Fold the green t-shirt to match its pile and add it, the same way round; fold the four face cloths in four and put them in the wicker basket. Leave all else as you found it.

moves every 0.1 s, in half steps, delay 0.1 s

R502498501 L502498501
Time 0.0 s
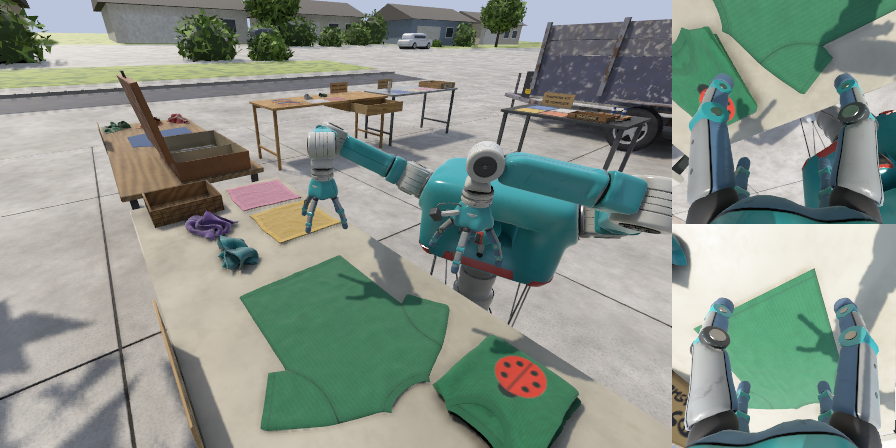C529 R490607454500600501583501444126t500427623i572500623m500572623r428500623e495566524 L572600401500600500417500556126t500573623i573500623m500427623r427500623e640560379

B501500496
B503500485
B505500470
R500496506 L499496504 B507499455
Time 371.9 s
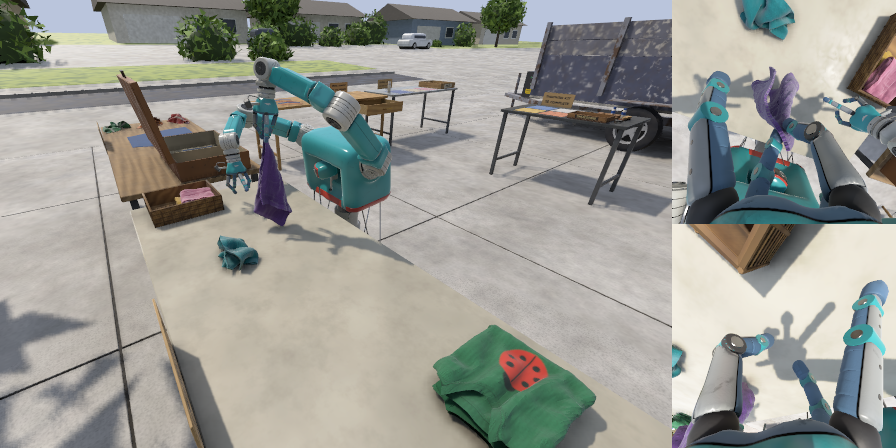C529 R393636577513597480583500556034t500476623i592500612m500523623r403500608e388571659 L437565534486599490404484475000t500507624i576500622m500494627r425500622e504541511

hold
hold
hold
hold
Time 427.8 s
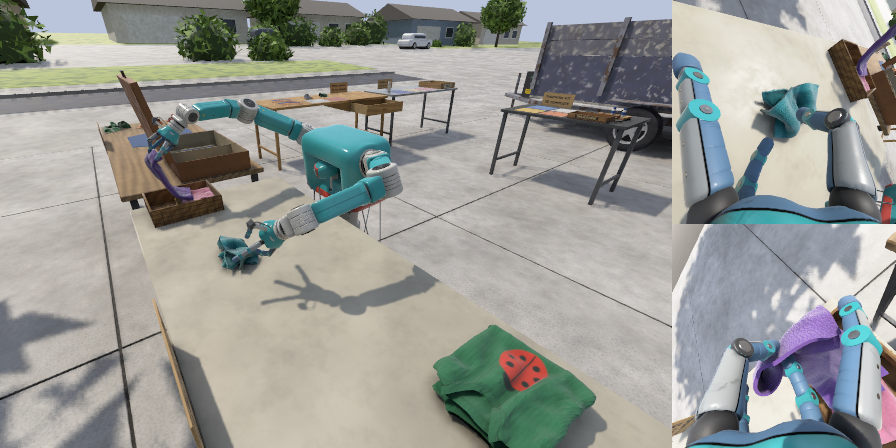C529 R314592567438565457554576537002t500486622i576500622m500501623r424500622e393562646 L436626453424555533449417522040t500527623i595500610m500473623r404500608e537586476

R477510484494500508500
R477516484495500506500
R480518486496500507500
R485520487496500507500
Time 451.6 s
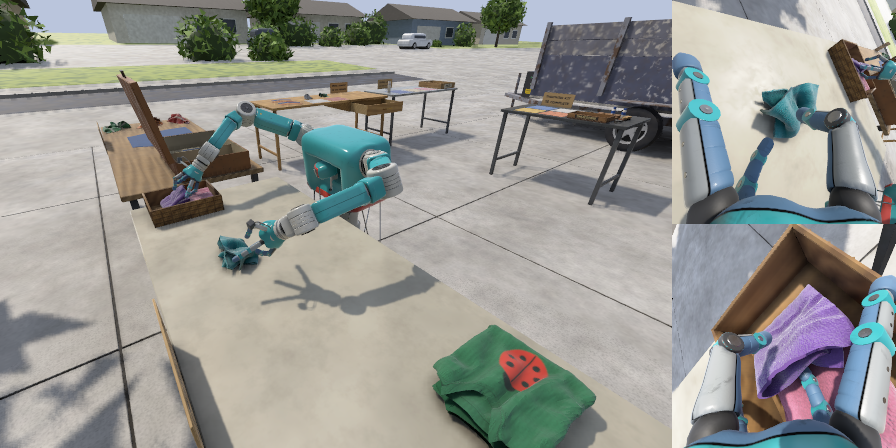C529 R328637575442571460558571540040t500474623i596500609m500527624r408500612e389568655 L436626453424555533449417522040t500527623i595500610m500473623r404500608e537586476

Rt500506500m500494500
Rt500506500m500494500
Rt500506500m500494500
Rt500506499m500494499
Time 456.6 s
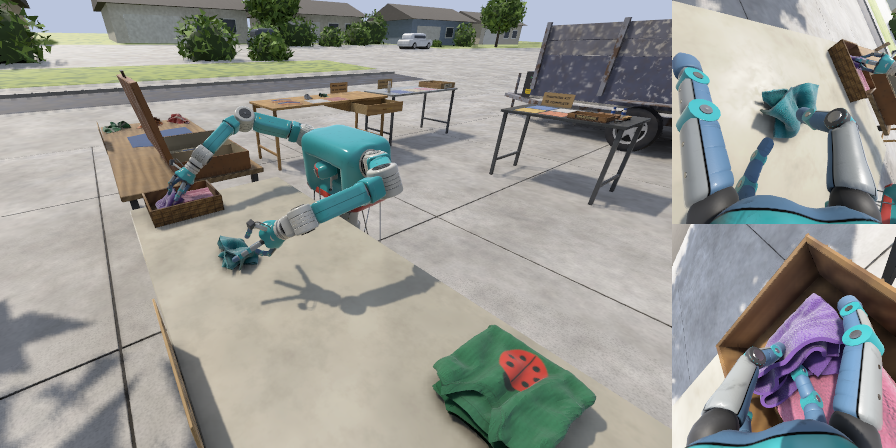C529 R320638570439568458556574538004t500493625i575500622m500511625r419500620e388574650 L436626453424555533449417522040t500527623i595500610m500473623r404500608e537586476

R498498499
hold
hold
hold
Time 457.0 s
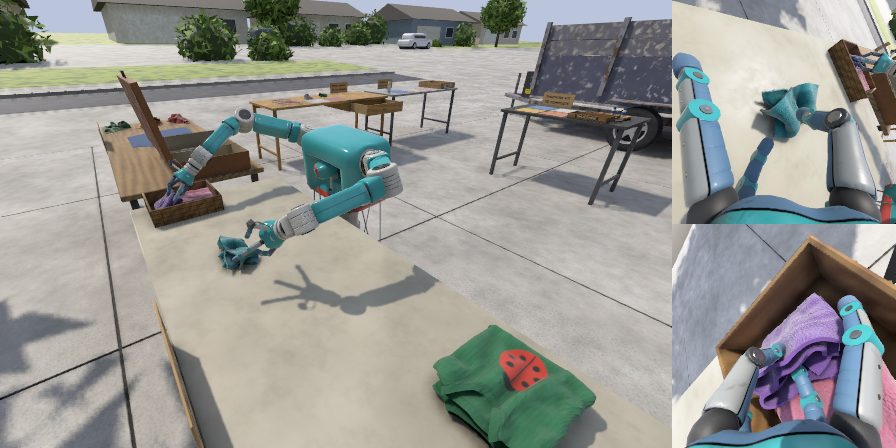C529 R319638570439567458555574539004t500493625i575500622m500511625r419500620e388574649 L436626453424555533449417522040t500527623i595500610m500473623r404500608e537586476

R502492501
R502486501
R502476501498500499500
R500468503
R499462502501500498500
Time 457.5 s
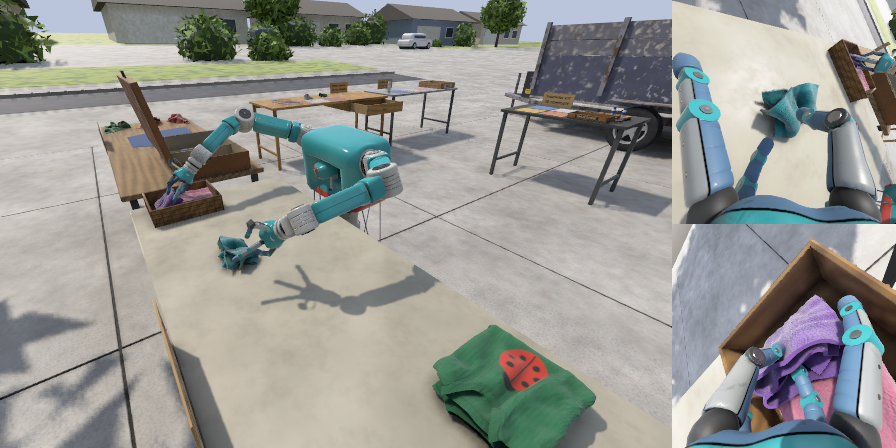C529 R319636570439567458555574538004t500493625i575500622m500511625r419500620e388573650 L436626453424555533449417522040t500527623i595500610m500473623r404500608e537586476

R498458499
R497458497
R496460499499500502500
R493460496497500503500
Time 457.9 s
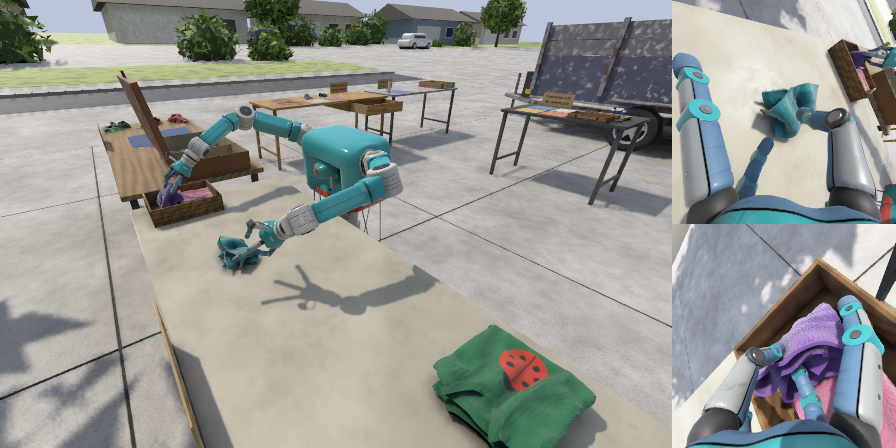C529 R319628569440568459556573539004t500493625i575500622m500511625r419500620e389571650 L436626453424555533449417522040t500527623i595500610m500473623r404500608e537586476

R488460493497500503500
R485462490497500503500
R482464490497500503500
R483466489497500503500
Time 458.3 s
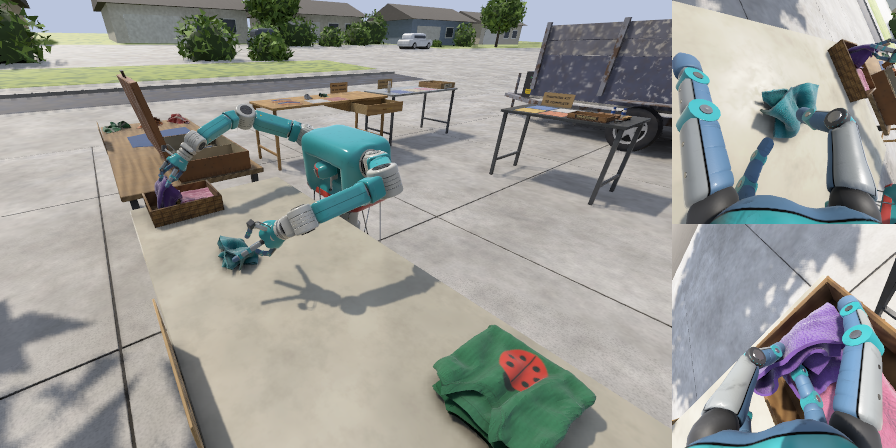C529 R316620568438566458554575538004t500493625i575500622m500511625r419500620e389570649 L436626453424555533449417522040t500527623i595500610m500473623r404500608e537586476

R485470490
R488478493499500502500
R493488496
R497492500499500502500
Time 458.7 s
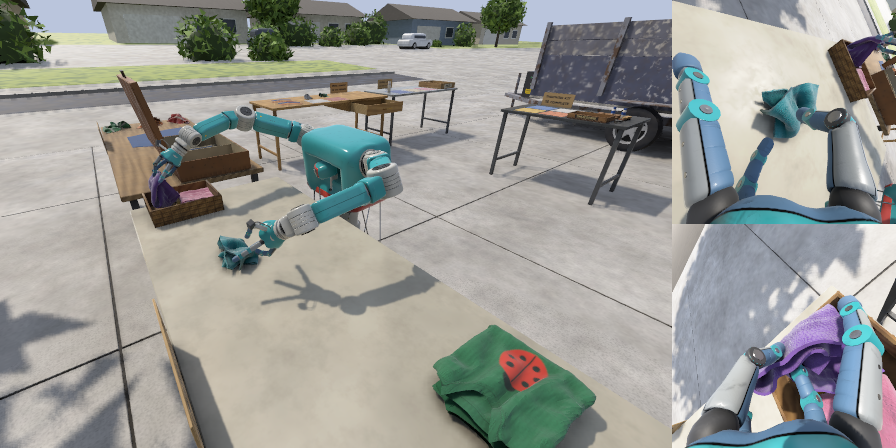C529 R312614565437565457553576537004t500493625i575500622m500511625r419500620e390572646 L436626453424555533449417522040t500527623i595500610m500473623r404500608e537586476

hold
R502496501
hold
hold
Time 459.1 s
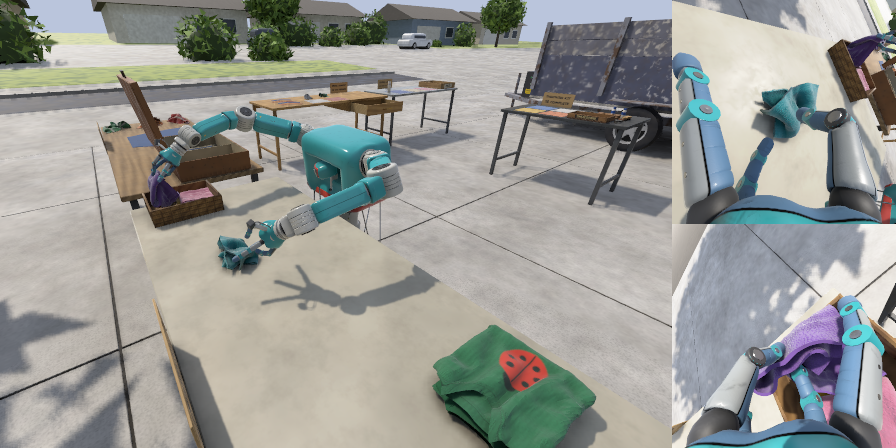C529 R311614565437564456553577537004t500493625i575500622m500511625r419500620e390572646 L436626453424555533449417522040t500527623i595500610m500473623r404500608e537586476

R502492501 L503496503
R502484501 L505494504503498500500
R502470501 L506492505507498498500
R503460503499500502500 L506492508508500496500
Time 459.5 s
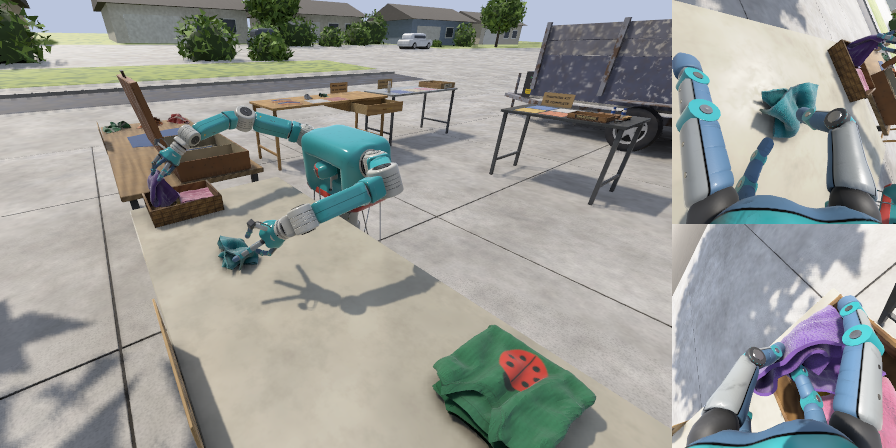C529 R311613565437564456553577537004t500493625i575500622m500511625r419500620e390572646 L437626453424555533449417521040t500527623i595500610m500473623r404500608e537585476

R504450501 L508492512511500493500
R506438502499500502500 L510490516514498493500
R509428505497500503500 L511488517518498491500
R510420506 L513486522521498491500
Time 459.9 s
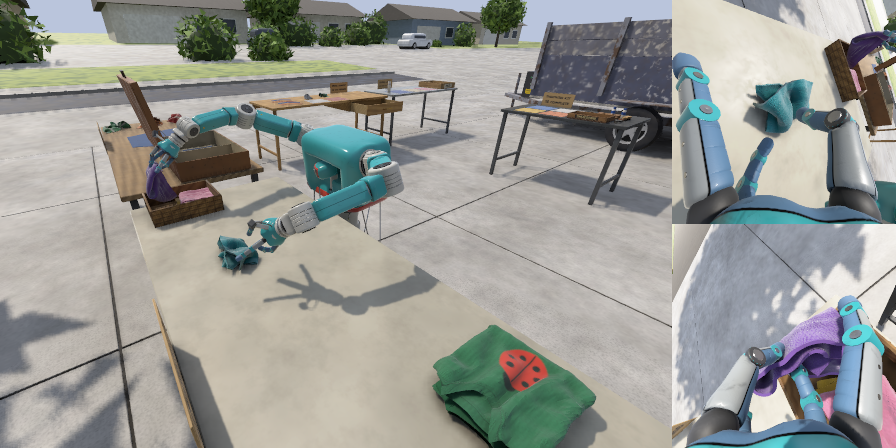C529 R312603565437564456552577536004t500493625i575500622m500510625r419500620e391568646 L438625456426555537445417514040t500527623i595500610m500473623r404500608e538584476

R515420504499500502500 L513484524522498490500
R519418503e521464497 L515484526523498488500
R528420508503500497500 L512486526522498490500
R540418508505500491500 L512486529522498490500
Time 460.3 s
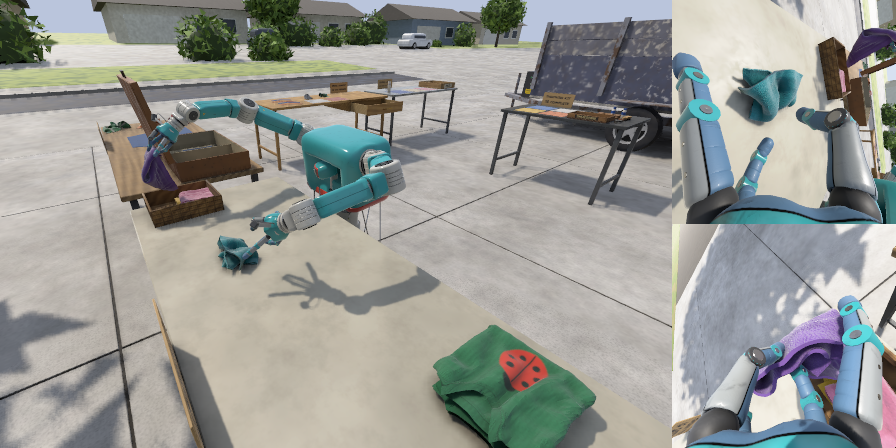C529 R314586566436562455551578536004t500493625i575500622m500510625r419500620e394561646 L441622461429555545439421499040t500527623i595500610m500473623r404500608e539583476

R556424505505498488500 L511486530523498488500
R567432504504498485500 L511488530523498488500
R571446505504498485500 L511488530522498490500
R574458502506498487500 L513488532522498490500
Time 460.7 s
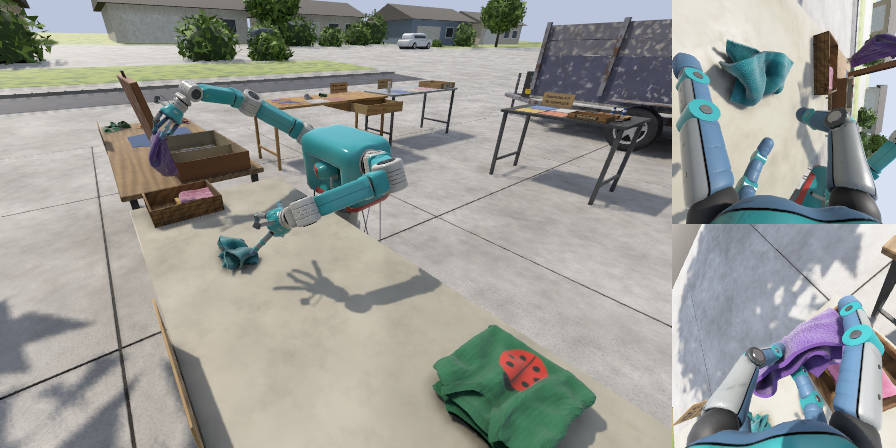C529 R326570567442569457557572539004t500493625i575500622m500511625r419500620e399553645 L443620467433552553432428485040t500527623i595500610m500473623r404500608e540582476

R574470499506498487500 L510490532523498488500e503490503
R576476493504498485500 L509490533523498488500
R580480489504498483500 L509490533522498490500
R587480484506498484500 L511492533522498490500
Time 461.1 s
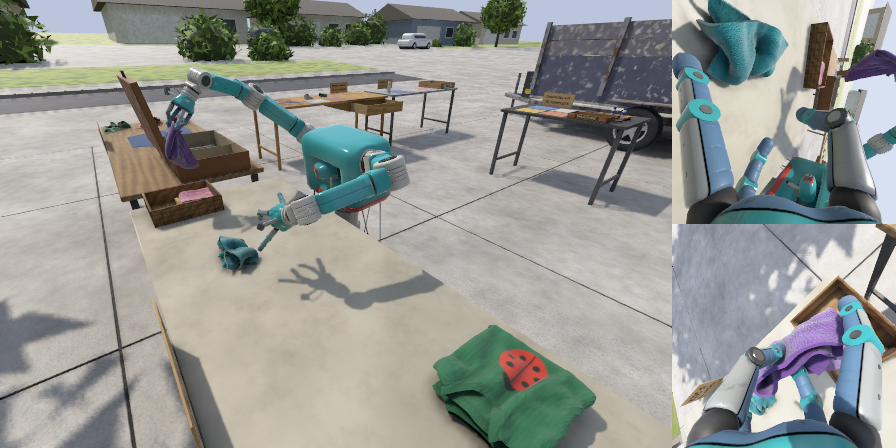C529 R342564567450576459564564542004t500494625i575500622m500511625r419500620e404547647 L445618474437548561427438473040t500527623i595500610m500473623r404500608e541580477

R588482482506498484500 L510492535523498488500
R589484481506498484500 L508492538523498488500
R589486481504498485500 L506492539522498490500
R591488482504496485500 L506492539522498490500
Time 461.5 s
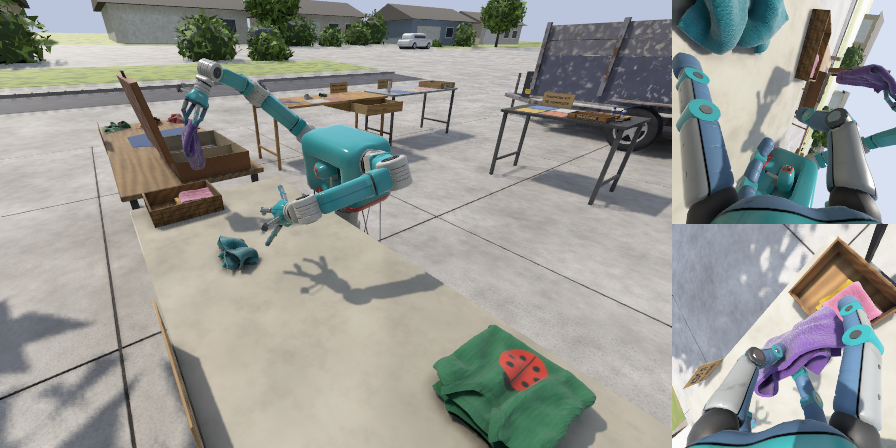C529 R361561563460584462571554545004t500494624i575500622m500511625r419500620e408542645 L447617482440542568422450462040t500527623i595500610m500473623r404500608e543580477

R589490484506496484500 L505492541523498488500
R588492485506498484500 L502492544523498488500
R587492487506498484500 L502494544522498490500
R586492488506498484500 L504492545522498490500
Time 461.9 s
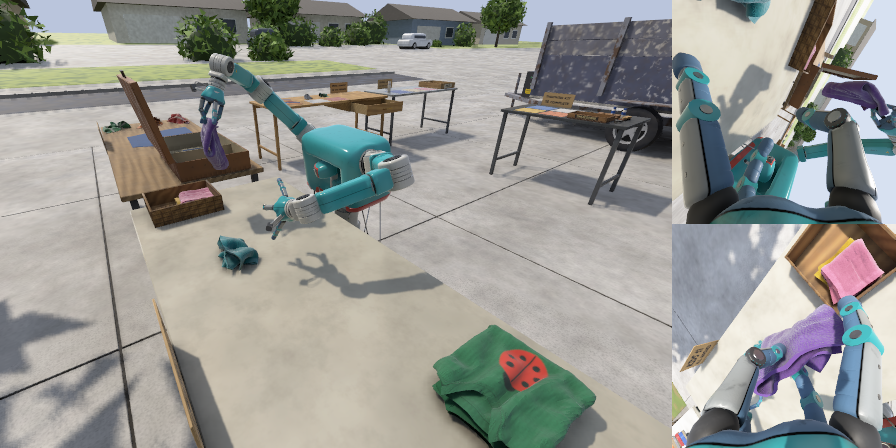C529 R380559559471589465576544549004t500494624i575500622m500511626r419500620e413539642 L448616491442535573419465453040t500527623i595500610m500473623r404500608e545580477

R586494488507498482500t500519488 L501492548523496488500
R587494490507498482500 L499494548523496488500
R583494491506498484500e526488485 L500494547522498490500
R579494490504498485500 L500494547521500491500
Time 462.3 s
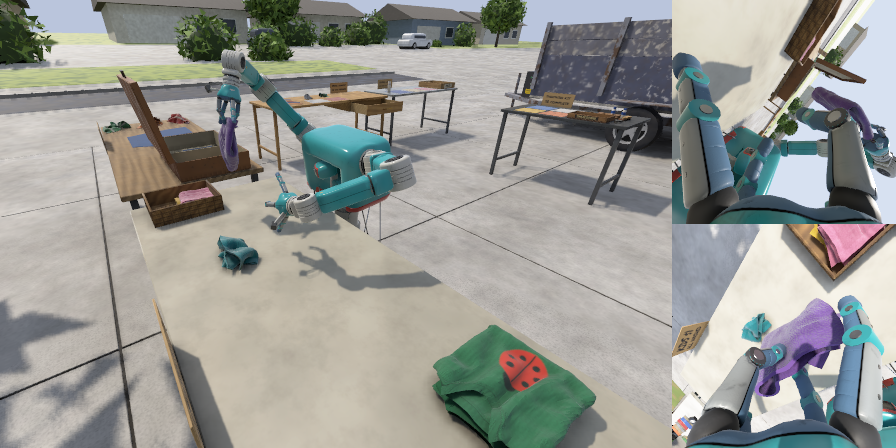C529 R399558556483593469580532552004t500495624i575500622m500512626r419500620e418537638 L448615501443528577418481446040t500527623i595500610m500473623r404500608e546580477

R569494493504498485500 L501496543518498491500e497498500
R559496495505498488500 L500496537516498493500e494496500
R548496496503498490500 L500496528512498495500
R539496497504498493500 L499498523508500496500
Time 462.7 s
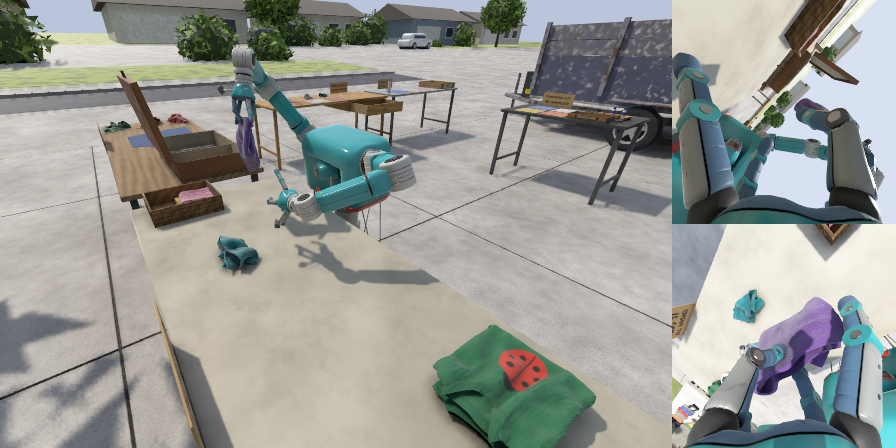C529 R415558554493596472582521554003t500495624i575500622m500512626r418500620e422535635 L448614510444520580418494444040t500527623i595500610m500473623r404500608e546580477

R525496498 L500498516505500497500
R514498499500500497500 L499496510504500498500
R507498501
hold
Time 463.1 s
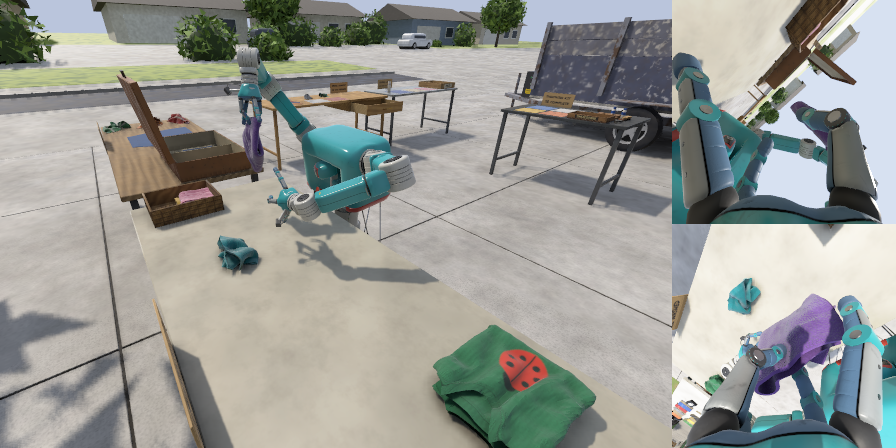C529 R421558553497596473582517555003t500495624i575500622m500512626r418500620e424535634 L447614514444517581418499443040t500527623i595500610m500473623r404500608e545580477

L502498501
R502496501
hold
hold
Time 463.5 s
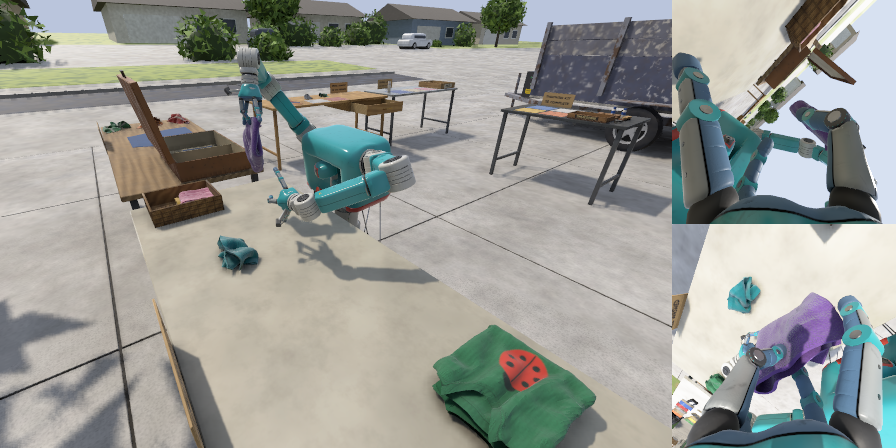C529 R421558553498596473582517554003t500495624i575500622m500512626r418500620e424535634 L447614514444517581418500443040t500527623i595500610m500473623r404500608e545580477

hold
hold
hold
hold
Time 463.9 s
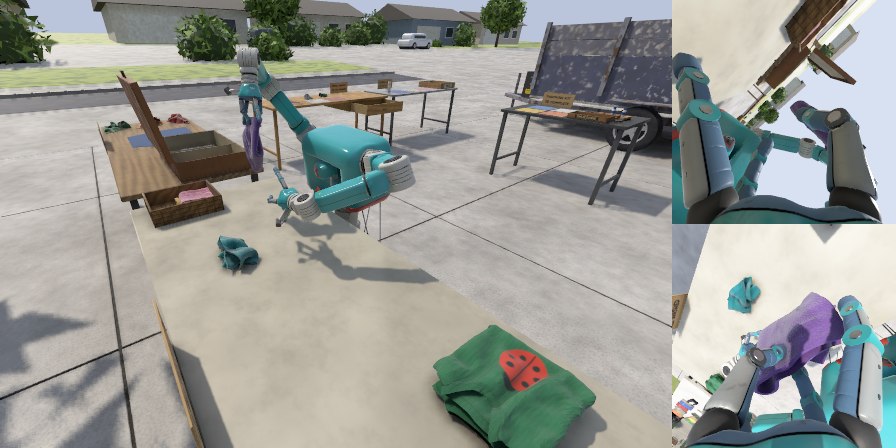C529 R421558553498596473582517555003t500495624i575500622m500512626r418500619e424535634 L447614514444517581418500443040t500527623i595500610m500473623r404500608e545580477

hold
hold
hold
hold
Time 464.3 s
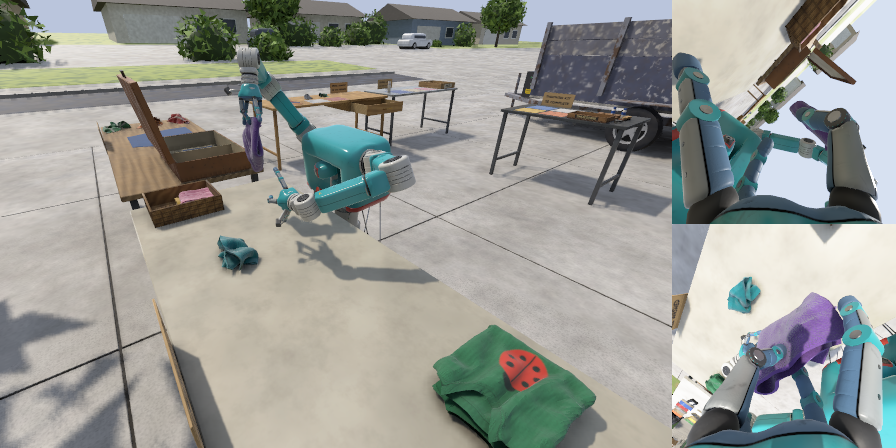C529 R421558553498596473582517555003t500495624i575500622m500512626r418500619e424535634 L447614514444517581418500443040t500527623i595500610m500473623r404500608e545580477

hold
hold
hold
R502498501500502500500 L502496501
R502496501500504500500
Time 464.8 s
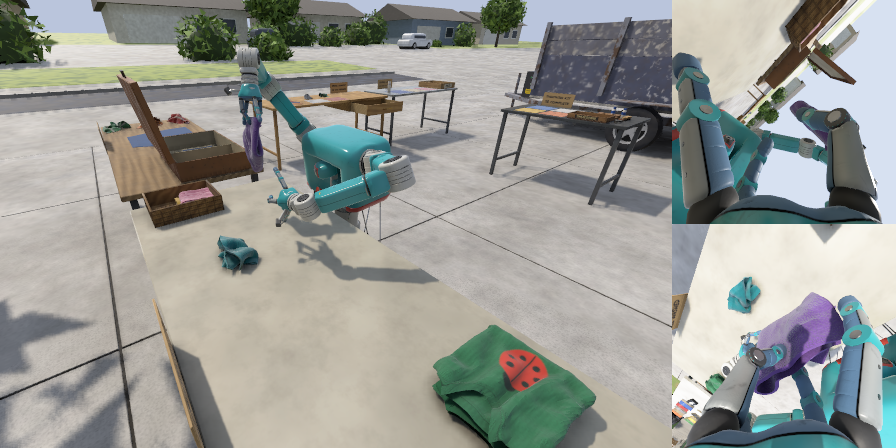C529 R421558553497596473582517554003t500495624i575500622m500512626r418500619e424535634 L447614514444517581418500443040t500527623i595500610m500473623r404500608e545580477

R502496501500510497500 L502496504500498500500
R500496500498514496500 L500494506
R499496502498520496500 L499494507500498500500
R497496500498524493500 L499494507500498500500
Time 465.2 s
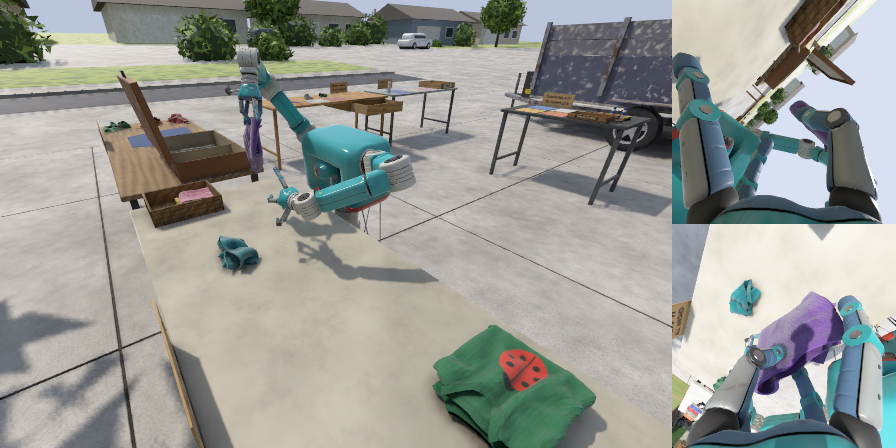C529 R421558553497596473587516547003t500495624i575500622m500512626r418500619e424535634 L447613515443517580418500442040t500527623i595500610m500473623r404500608e546580477

R497498500499530492500 L498492509500496500500
R497498500499534492500 L497492510500496500500
R497496500498536490500 L497490510502496501500
R497496500498536490500 L497490510502494501500
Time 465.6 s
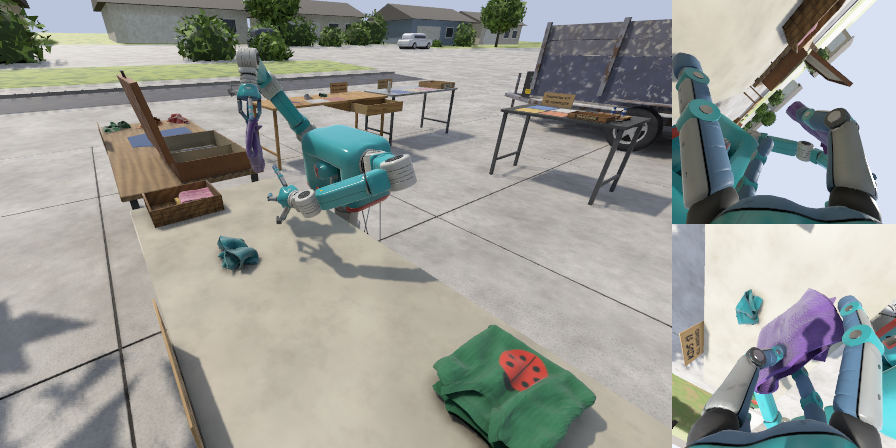C529 R420558553497596473596511526003t500495624i575500622m500512626r417500619e425534634 L446612516441517579420500440040t500527623i595500610m500473623r404500608e546580477

R497496500498536490500 L498492512500494500500
R498496499498536490500 L497490513500496500500
R497496500498538490500 L497490513500496500500
R497496500498538490500 L495490512500494500500
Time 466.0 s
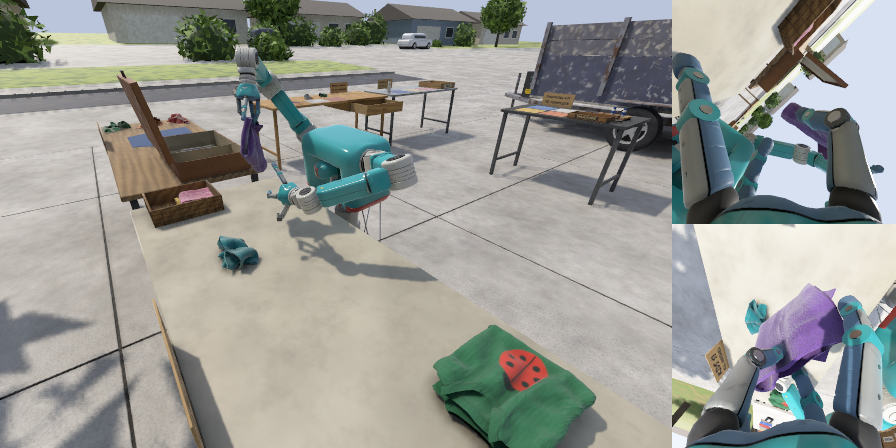C529 R419558552496596472600503498003t500495624i575500622m500512626r417500619e426534634 L445611519438516577422500437040t500527623i595500610m500473623r404500608e547579477

R497496500498536490500 L497490510
R497498500498536490500 L497490513502496501500
R496498499498536490500 L495490512502494501500
R496496499498536490500 L495490512500494500500
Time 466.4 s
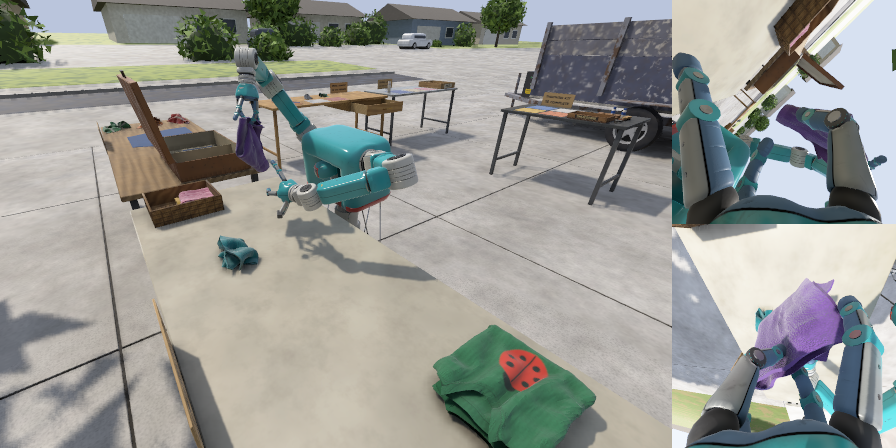C529 R417558552495596472595496470003t500495624i575500622m500512626r417500619e427533634 L444609521435515574425500434040t500527623i595500610m500473623r404500608e548579477

R497496500498536490500 L497490513500496500500
R497496500498536490500 L497490513500496500500
R497498500498536490500 L497490513499494502500
R497498500496536489500e510492503 L495490512499494502500
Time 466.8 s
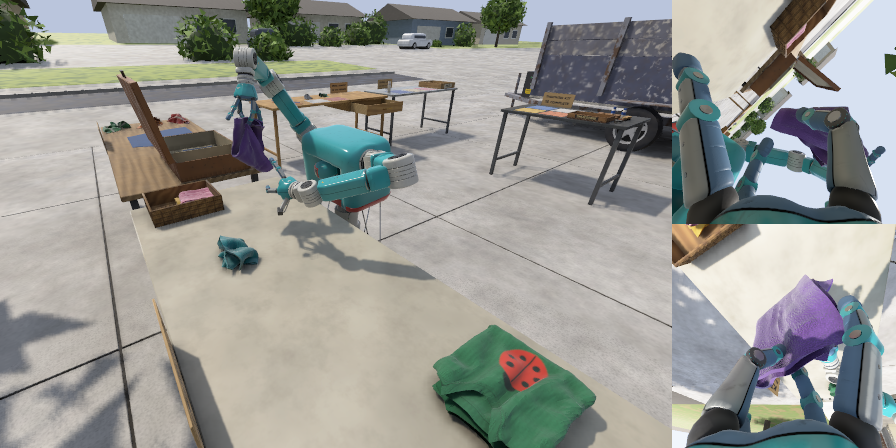C529 R416558552495596471583488445003t500495624i575500622m500511626r417500619e428533634 L443608524432516572427500431040t500527623i595500610m500473623r404500608e548579478

R497498500495536491500 L497490513502496501500
R497496500496536492500 L497490513502496501500
R497496500498536490500 L495490512500494500500
R497496500496536489500 L495490512500494500500
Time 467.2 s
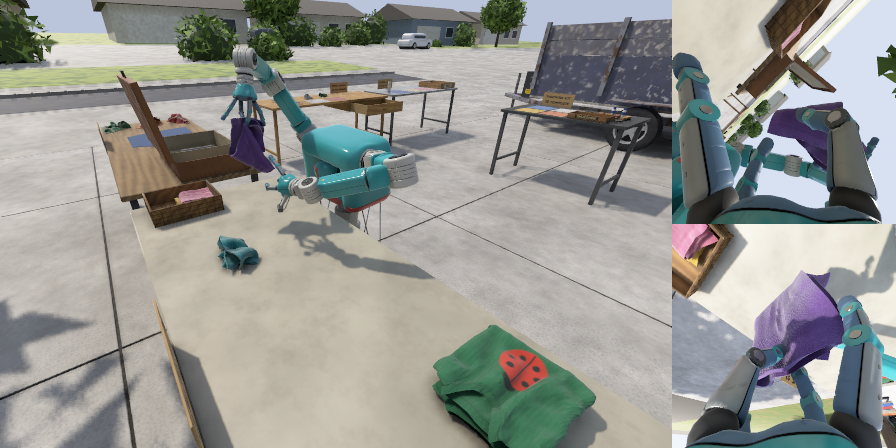C529 R415558552493595470564481425003t500495624i575500622m500511626r417500619e430531635 L442606526429515569430500429040t500527623i595500610m500473623r404500608e548578478

R497496500496538489500 L497490513500496500500
R497496500496536489500 L498490512500496500500
R498498499498536490500 L497490510502496501500
R496498499498534490500 L497492510502496501500
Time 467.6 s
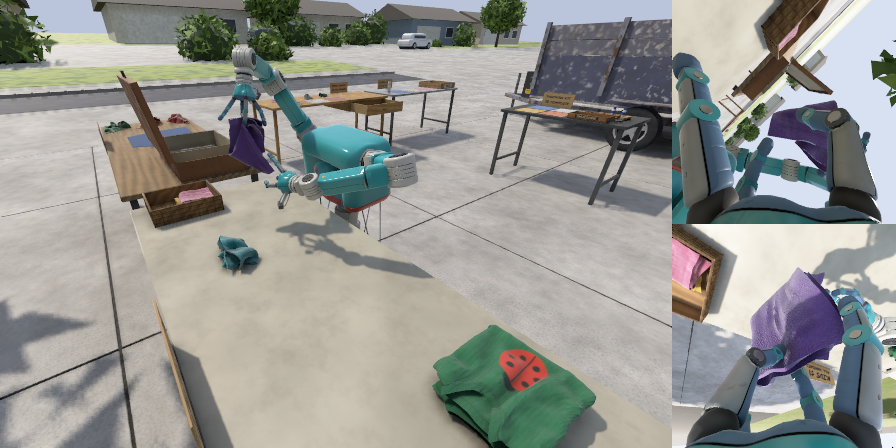C529 R414558551493595470539475412002t500495624i575500622m500511626r417500619e431531635 L441604528427515567433500426040t500527623i595500610m500473623r404500608e548578478

R497496500498530490500 L498494509500496500500
R497496500498526493500 L499492507500496500500
R500496500498520496500 L499492507
R500498500498516496500 L500496506500498500500
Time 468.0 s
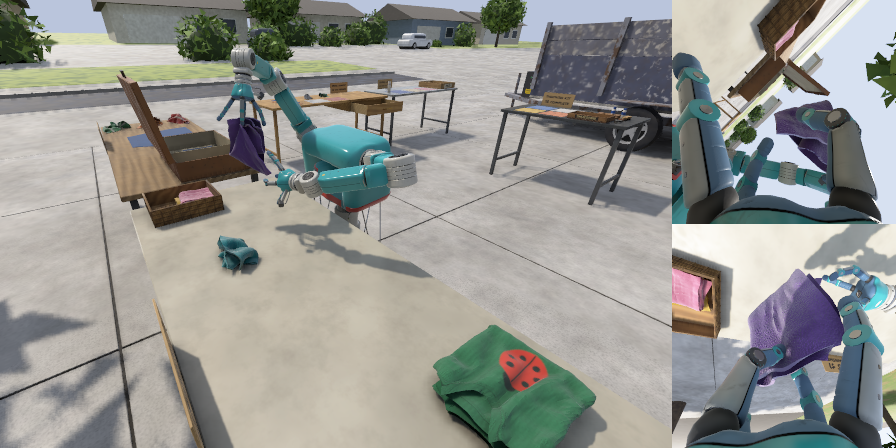C529 R413557551492595470517472406002t500495624i575500622m500511625r417500619e432530634 L440603530425514565435500424040t500527623i595500610m500473623r404500608e548578478

R500498503498512496500
R500498503500508497500 L500496503
R502496501
hold
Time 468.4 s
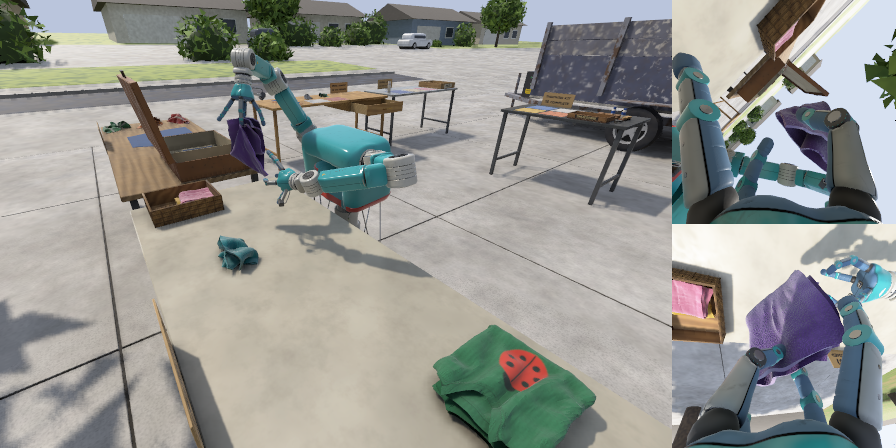C529 R413558551492595470509471405002t500495624i575500622m500511625r417500619e432530634 L439603530425514564435500424040t500527623i595500610m500473623r404500608e548578478

hold
hold
hold
hold
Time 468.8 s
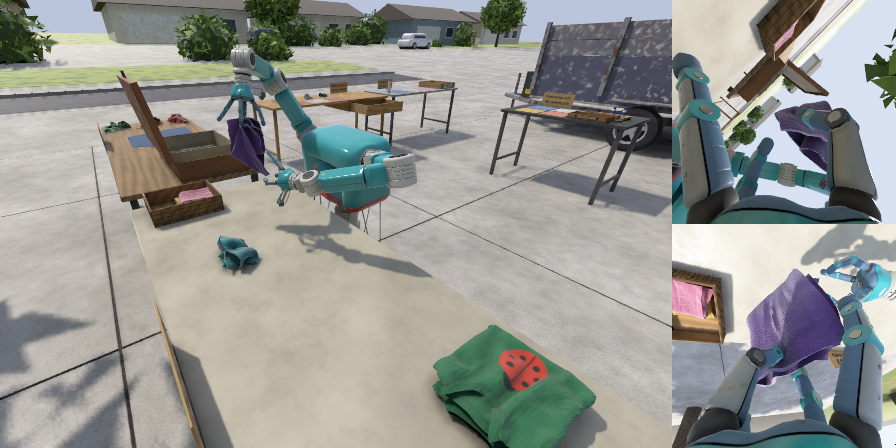C529 R413558551492595470509471405002t500495624i575500622m500511625r417500619e432530634 L439603530425514564435500424040t500527623i595500610m500473623r404500608e548578478

hold
hold
hold
hold
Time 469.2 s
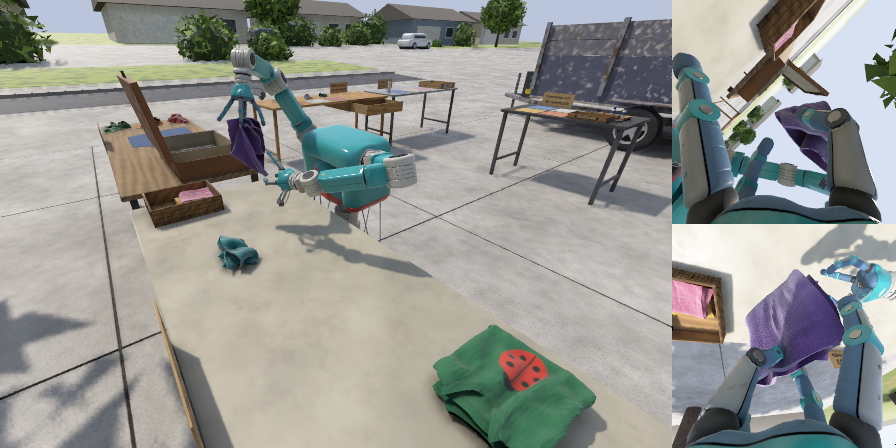C529 R413558551492595470509471405002t500495624i575500622m500511625r417500619e432530634 L439603530425514564435500424040t500527623i595500610m500473623r404500608e548578478

L499496504
L494496510
L487494515502502501500
L483494520502504501500
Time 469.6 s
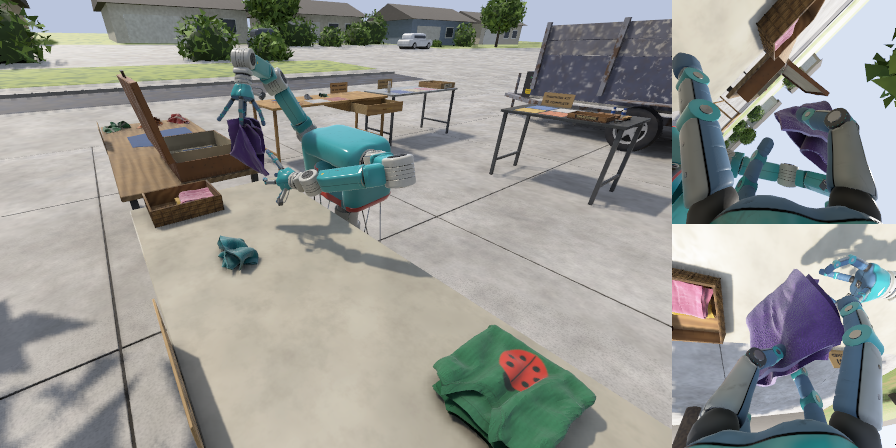C529 R413558551492595470509471405002t500495624i575500622m500511625r417500619e432530634 L438603532425514564435500424040t500527623i595500610m500473623r404500608e547578477

L481494523502504501500
L479492524502504504500
L479492524
L482492521502502501500
